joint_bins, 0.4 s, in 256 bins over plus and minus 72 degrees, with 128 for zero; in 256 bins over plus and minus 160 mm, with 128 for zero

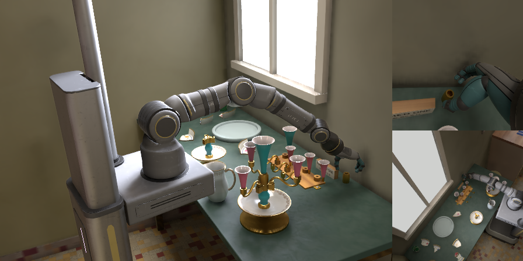R joints 5 74 -19 57 39 12 13, 692 -154 59, 24 24 -94, 71 -71 0, 51, tips 13 7 104, 20 71 105, 5 71 105. Torso joints 566. Base. Camera -360 -992 761, 44 81 -38, 86 -50 -7

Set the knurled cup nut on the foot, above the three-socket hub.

128 129 128 127 128 128 128 159 128 130 128 128 127 128 128 127 128 128 128 128 128
